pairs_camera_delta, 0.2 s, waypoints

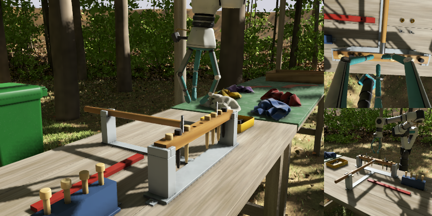R 97 -27 840, -7 96 28, 87 -8 49, 30, tips 0 -22 199, 19 10 199, -18 11 200. Base. Camera 369, -1 -98 -21

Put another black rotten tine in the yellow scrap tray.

position x=-39 y=+19 z=-69 rotation rx=-2.9 ry=-7.4 rz=-5.7 thumb thumb_x=+0 thumb_y=+0 thumb_z=+0 index index_x=+0 index_y=+0 index_z=+0 middle middle_x=+0 middle_y=+0 middle_z=+0 | base forward=+0 left=+0 turn_left=+0.0
